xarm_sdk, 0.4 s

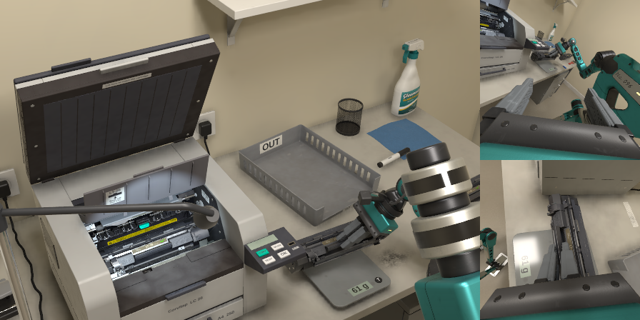R 268 -505 116, 61 21 -76, 63 -71 31, 11. L 379 82 298, -28 -94 -21, -93 21 31, 94. Camera 216 625 1146, 22 -78 -58, -96 -27 0
right.set_servo_cartesian([267.9, -504.8, 115.8, 157.5, -34.8, 55.2])
right.set_gripper_position(96)
left.set_servo_cartesian([379.3, 81.8, 297.8, 123.8, -68.1, -48.6])
left.set_gripper_position(850)

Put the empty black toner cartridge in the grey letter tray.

right.set_servo_cartesian([302.8, -552.2, 156.5, 157.9, -35.1, 40.0])
right.set_gripper_position(0)
left.set_servo_cartesian([379.2, 82.1, 297.9, 123.8, -68.1, -48.6])
